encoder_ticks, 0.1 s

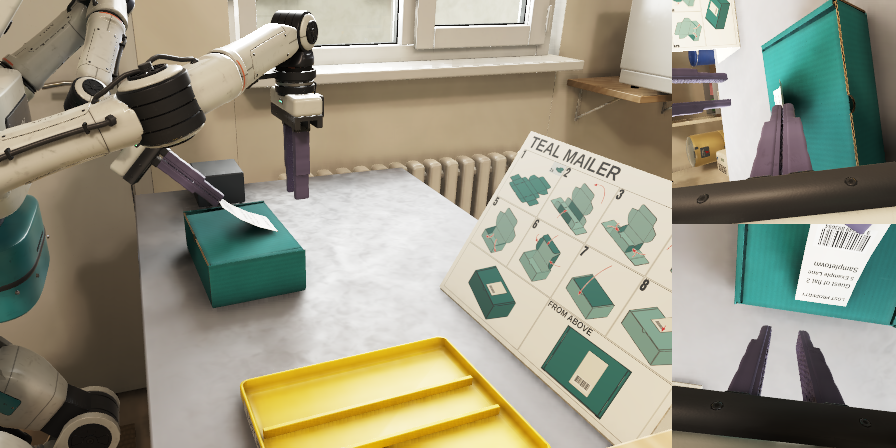R joints 107 9 -90 54 -78 101 43, 564 -70 159, 0 0 -100, -6 100 0, 30. L joints 130 16 -112 134 -123 65 38, 427 -26 143, 72 -29 -63, -67 -4 -74, 0. Torso joints 222. Base. Camera 317 -999 500, 30 87 -39, 95 -32 0
3260,2147,1022,2660,1158,3202,2533,30,3525,2228,777,3575,648,2786,2479,0,222,0,0,2048

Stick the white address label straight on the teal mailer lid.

3249,2149,1024,2718,1162,3185,2588,30,3503,2204,766,3594,611,2811,2524,3,222,0,0,2048
